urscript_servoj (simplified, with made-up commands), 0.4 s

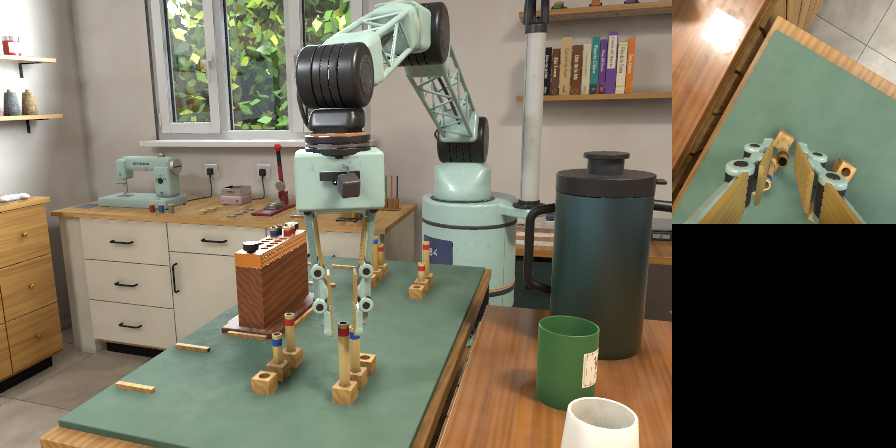R joints -35 63 44 0 73 -23, 904 608 148, 0 1 -100, 84 -54 0, 30. Torso joints 175. Base. Camera 1356 1271 453, -54 -81 -20, -83 56 -3
servoj([-0.6059, 1.1048, 0.7619, 0.0059, 1.2727, -0.4019])
rq_move(212)
set_torso([0.175])
set_base([0.000, 0.000, 0.0000])

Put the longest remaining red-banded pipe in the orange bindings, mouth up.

servoj([-0.6060, 1.1067, 0.7591, 0.0058, 1.2751, -0.4018])
rq_move(244)
set_base([0.000, 0.000, -0.0002])
